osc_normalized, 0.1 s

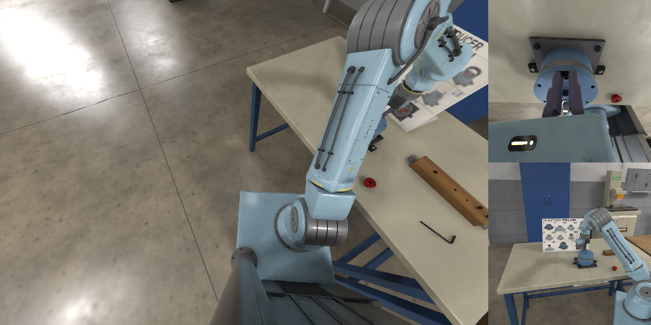R 462 -308 961, 1 0 -100, -69 -72 0, 11. Camera 2 188 1428, 43 3 -90, 6 -100 0

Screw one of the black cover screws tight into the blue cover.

[0.000, -0.008, 0.002, -0.001, 0.000, 0.114, 0.44]
